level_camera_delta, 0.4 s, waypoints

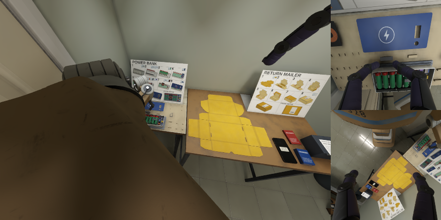R 202 84 105, 0 100 0, -50 0 87, 126, tips 0 -74 146, 0 74 147. L -136 633 497, 0 100 0, 98 0 -18, 29, tips 0 23 146, 0 -22 146. Base. Head 60 52. Camera 684, 0 79 61, 100 0 0

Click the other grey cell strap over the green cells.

R500500500i500500500 L501527500500497500501t500499500i500500500 B500500500
